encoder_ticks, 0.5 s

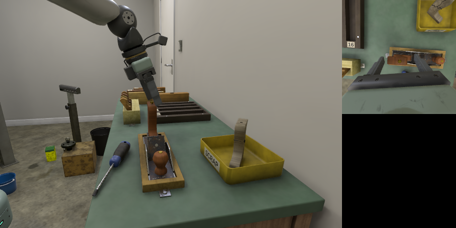R joints -58 18 -30 96 0 50 22, 520 284 153, 35 3 -94, 16 -99 3, 84. Torso joints 420. Camera 464 -307 287, 17 94 -30, 98 -18 0
1384,2251,1712,3145,2045,2612,2298,84,420

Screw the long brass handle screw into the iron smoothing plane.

1501,2340,1769,2984,2166,2873,2140,26,420
